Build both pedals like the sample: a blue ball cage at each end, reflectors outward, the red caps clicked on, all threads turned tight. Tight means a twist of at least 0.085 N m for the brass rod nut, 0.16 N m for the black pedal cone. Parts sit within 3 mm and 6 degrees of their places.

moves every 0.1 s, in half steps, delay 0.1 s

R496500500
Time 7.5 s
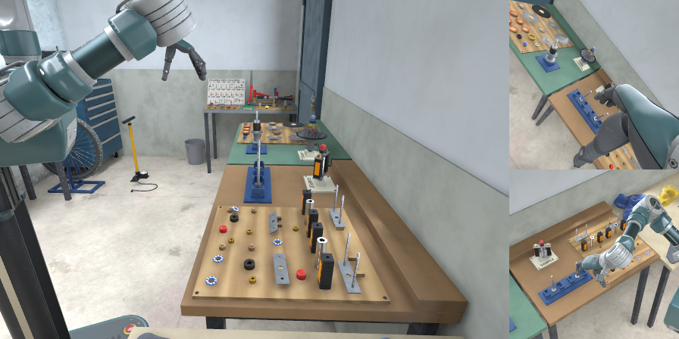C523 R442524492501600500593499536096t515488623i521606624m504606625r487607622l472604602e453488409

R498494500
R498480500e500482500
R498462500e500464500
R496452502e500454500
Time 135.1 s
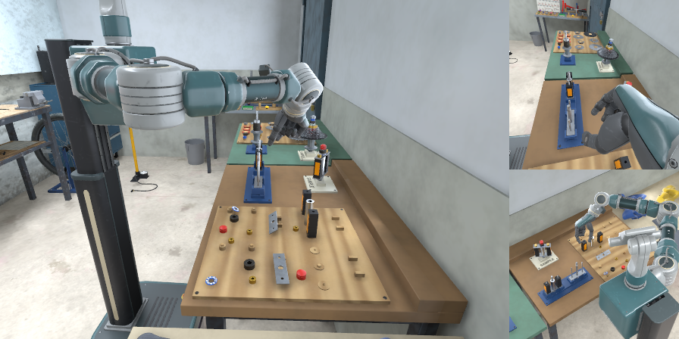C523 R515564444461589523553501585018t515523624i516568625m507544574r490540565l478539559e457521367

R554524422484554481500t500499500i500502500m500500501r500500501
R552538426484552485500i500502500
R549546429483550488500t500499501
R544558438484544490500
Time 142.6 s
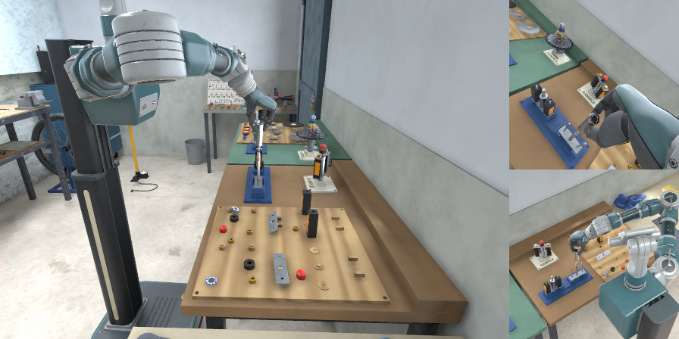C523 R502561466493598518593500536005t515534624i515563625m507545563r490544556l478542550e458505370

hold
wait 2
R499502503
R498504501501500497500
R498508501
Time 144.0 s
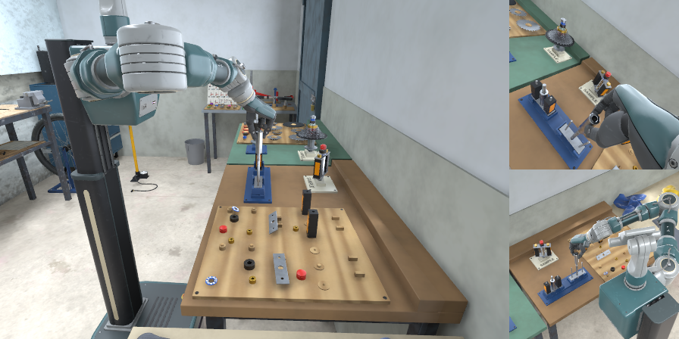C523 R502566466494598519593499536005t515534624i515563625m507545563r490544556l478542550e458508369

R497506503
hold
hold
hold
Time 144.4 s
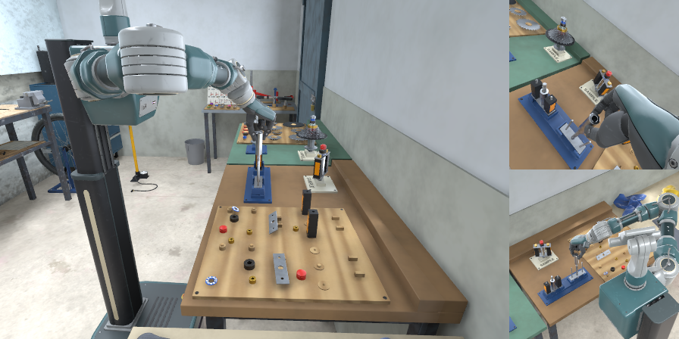C523 R502567467494598519593499536005t515534624i515563625m507545563r490544556l478542550e459509370

R499514503
R499530503
R498546501e503522503
R496554502e504524498
R496558502
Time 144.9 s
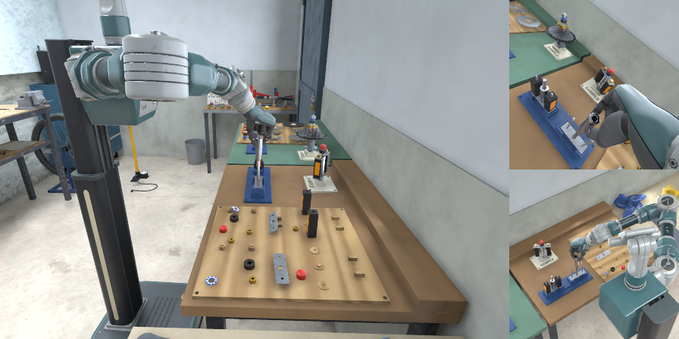C523 R502573467494598519593499536005t515534624i515563625m507545563r490544556l478542550e459512370

R497558503
R499558503
R499550503
R498540501
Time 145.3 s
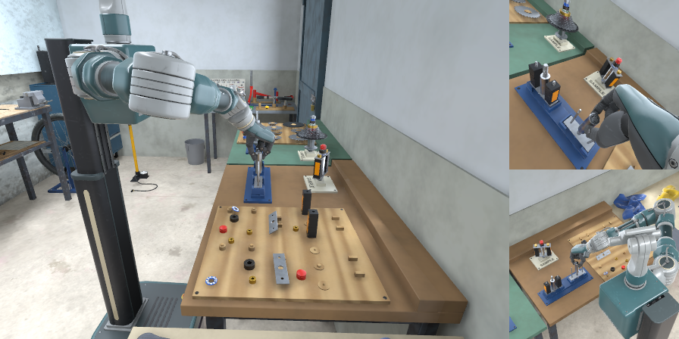C523 R502585467494598519593499536005t515534624i515563625m507545563r490544556l478542550e461519371

R499528503
R499514503
hold
hold
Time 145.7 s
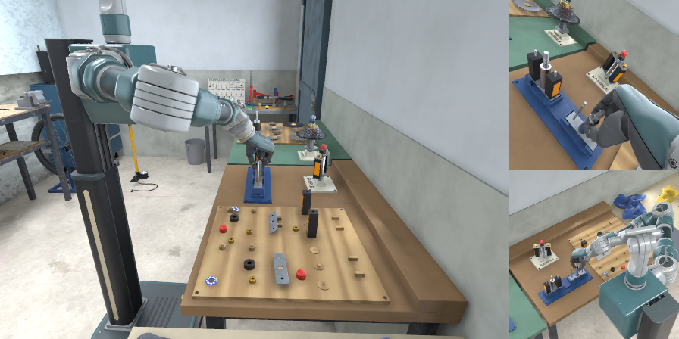C523 R502591467494598519593499536006t515534624i515563625m507545563r490544556l478542550e461523371

Rt500511497i502489497
R498498501500498500500t500504499i501496499
Rt500499500i500501500
Ri500501500
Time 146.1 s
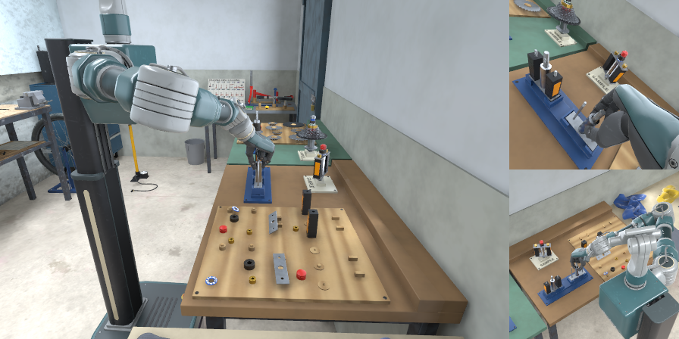C523 R502591466494598519593499537007t515533624i516563625m507545563r490544556l478542550e461523371

Rt501498500i500502500
Ri500502500
Rt500493500i499505500m500499502r500499501l500499501
Rt500493500m500499505r500500503l501497503
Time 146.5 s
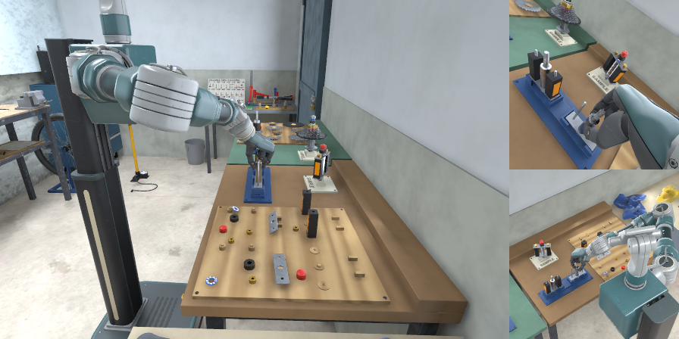C523 R502591466494598519593499537010t515530624i516566625m507545563r490543556l478542551e461523371

Ri500503500m500498507r500499505l500499504
Rt500497500m499499507r500496505l500499503
R499498503t500498500i500502500m499500505r500498505l501499505
R497482503m500500502r500501503l501499504e500486500
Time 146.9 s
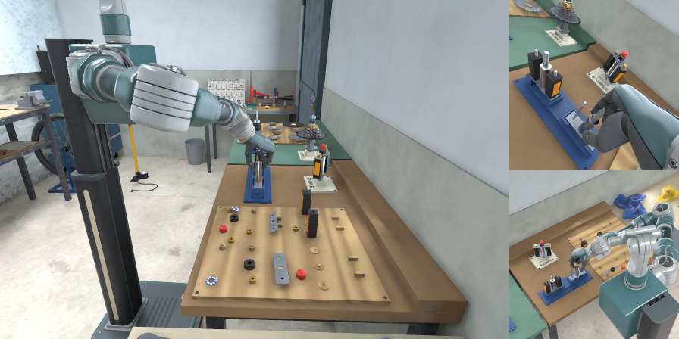C523 R502591466494598519593499537018t515524624i515570625m506543571r490540561l478540555e461523371

R497462503m500500502r500501503l501500504e499472498
R497440503t500499500m500500502
R500430500
R503434497497496499500r500499501
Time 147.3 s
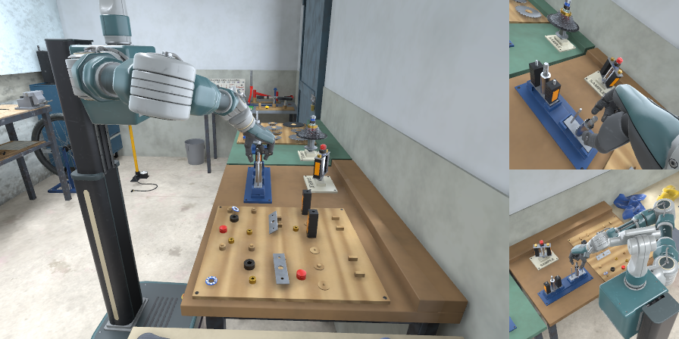C523 R502582467494598519593499537020t515523624i515572625m506543574r490541565l479539559e460519370

R509448491495488498500
R523464478492476497500e485464491
R536478464489464494500e478466486
R548492451483452488500
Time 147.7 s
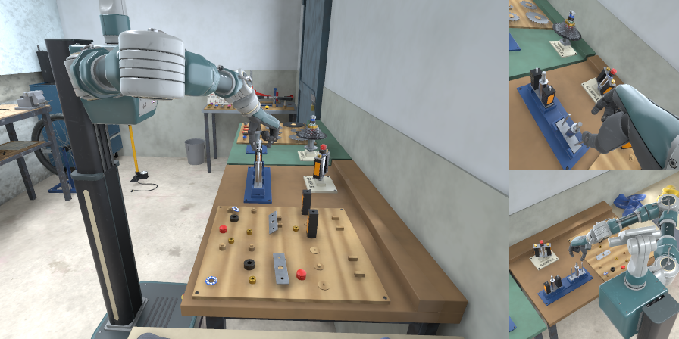C523 R506573463494599514588499547021t515522624i515572625m506543574r490540566l479539560e458511369

R555504444480442485500
R559512437481438482500
R559518437483438482500
R557524436485436478500
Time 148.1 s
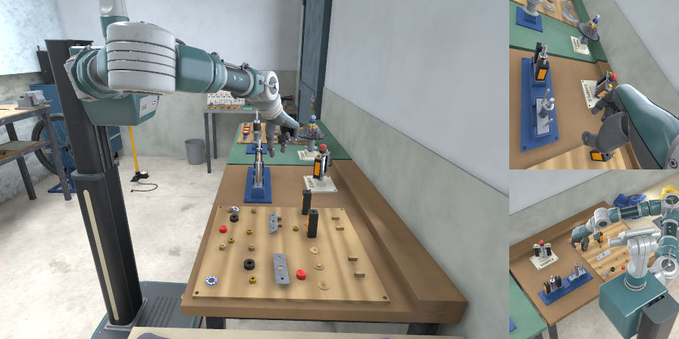C523 R518574450501600500562500578021t515522624i515572625m506543574r490540566l479539560e455508367

R555530437487436477500
R555538437491438476500
R550544442494442477500e506548504
R540548453495454480500
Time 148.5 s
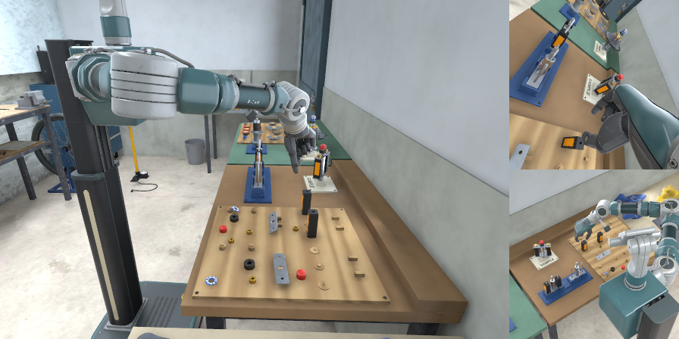C523 R530581436517598496523500597021t515522624i515572625m506543574r490540566l479539560e455517366

R528548470495468485500
R513542485498482492500
R505530496498492496500
R498516501499498498500
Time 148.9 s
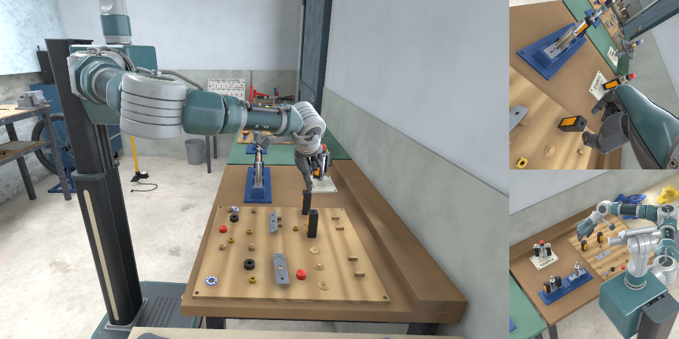C523 R536590430526597499503500600021t515522624i515572625m506543574r490540566l479539560e457525367

hold
hold
hold
R499500503
R499506503
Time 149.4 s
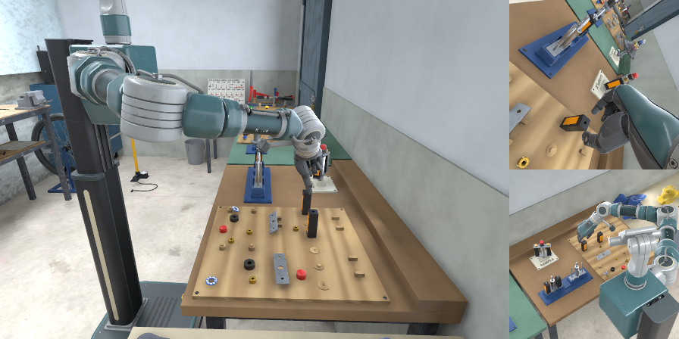C523 R536592430526596499502501600021t515522624i515572625m506543574r490540566l479539560e457526367

R499510503
R499510503
R499510503
R496510502
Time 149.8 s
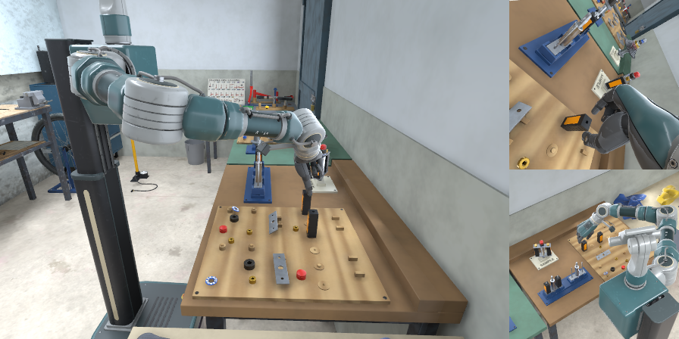C523 R536593430526596499502501600021t515522624i515572625m506543574r490540566l479539560e457527368

R496512502
R496510502
R499510503
R499510503
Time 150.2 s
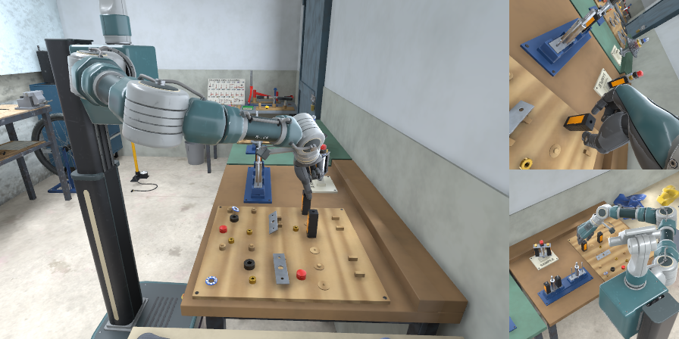C523 R536596430526596499502501600021t515522624i515572625m506543574r490540566l479539560e457529368

R497512503
R496510502
R498506501
hold
